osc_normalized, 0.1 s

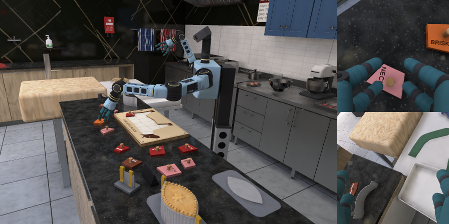R 398 -466 406, 80 -8 -60, -41 -80 -44, 112, tips 19 -66 131, 19 66 131, -19 66 131, -19 -66 131. L 670 396 87, 46 -7 -89, -13 -99 0, 28, tips 19 22 131, 19 -22 131, -19 -22 131, -19 22 131. Base. Camera 258 1689 612, 2 -94 -34, -100 -4 3

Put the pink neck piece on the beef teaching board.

[0.000, 0.000, 0.000, 0.000, 0.000, 0.000, -1.00, 0.000, 0.000, 0.000, 0.000, 0.000, 0.000, 0.000, 0.000, 0.000, 0.000, 0.000, 0.000, -0.003, 0.000, -0.002, 0.000, 0.000, 0.000, 0.51, 0.000, 0.000, 0.000, 0.000, 0.000, 0.000, 0.000, 0.000, 0.000, 0.000, 0.000, 0.000, 0.000, 0.000, 0.000]
